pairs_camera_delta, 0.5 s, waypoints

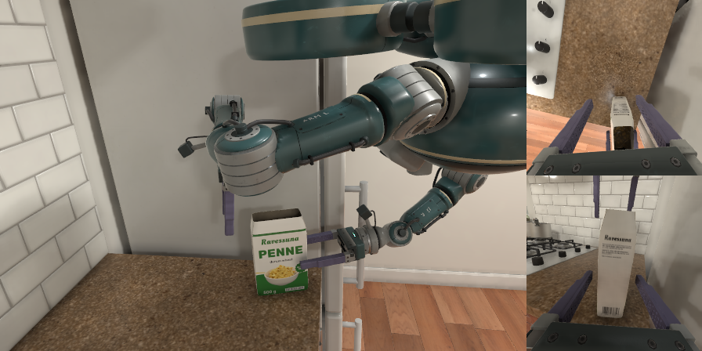R 88 179 807, -98 18 -4, -11 -36 93, 80. L -75 91 736, -3 94 35, -16 -35 92, 80. Camera 555, -7 -93 -37

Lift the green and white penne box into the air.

R: position x=-30 y=+7 z=+0 rotation rx=-0.1 ry=+0.0 rz=-0.1 grip=-5 | L: position x=+0 y=+0 z=+0 rotation rx=+0.0 ry=+0.0 rz=-0.1
